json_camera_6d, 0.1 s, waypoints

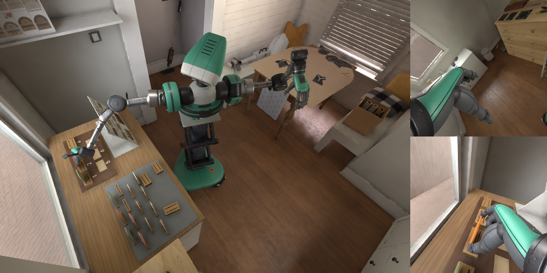R -841 152 1262, -47 69 56, -59 -71 39, 48, tips 15 4 125, 15 91 126, 6 44 67, -10 41 60, -21 40 54. L 462 -196 1045, -6 61 79, -29 -77 57, 96, tips 15 12 123, 21 -106 124, 4 -106 125, -13 -107 122, -28 -104 102. Base. Camera 1268, 6 -61 -79
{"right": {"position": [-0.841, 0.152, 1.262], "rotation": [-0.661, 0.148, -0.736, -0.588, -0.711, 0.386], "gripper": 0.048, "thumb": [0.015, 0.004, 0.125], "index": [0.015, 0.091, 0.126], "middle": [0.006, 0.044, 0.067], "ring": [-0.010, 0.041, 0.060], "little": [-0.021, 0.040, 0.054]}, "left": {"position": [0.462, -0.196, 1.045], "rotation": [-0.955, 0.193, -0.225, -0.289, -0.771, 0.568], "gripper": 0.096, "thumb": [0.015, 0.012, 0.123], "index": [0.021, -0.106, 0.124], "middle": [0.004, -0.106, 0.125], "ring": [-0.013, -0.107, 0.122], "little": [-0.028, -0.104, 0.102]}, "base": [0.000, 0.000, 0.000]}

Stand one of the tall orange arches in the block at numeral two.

{"right": {"position": [-0.842, 0.154, 1.262], "rotation": [-0.673, 0.153, -0.723, -0.591, -0.699, 0.403], "gripper": 0.034, "thumb": [0.015, 0.009, 0.125], "index": [0.015, 0.086, 0.126], "middle": [0.006, 0.044, 0.067], "ring": [-0.010, 0.041, 0.059], "little": [-0.021, 0.040, 0.054]}, "left": {"position": [0.462, -0.196, 1.045], "rotation": [-0.955, 0.193, -0.226, -0.290, -0.769, 0.570], "gripper": 0.096, "thumb": [0.015, 0.012, 0.123], "index": [0.021, -0.106, 0.124], "middle": [0.004, -0.106, 0.125], "ring": [-0.013, -0.107, 0.122], "little": [-0.028, -0.104, 0.102]}, "base": [0.000, 0.000, 0.000]}
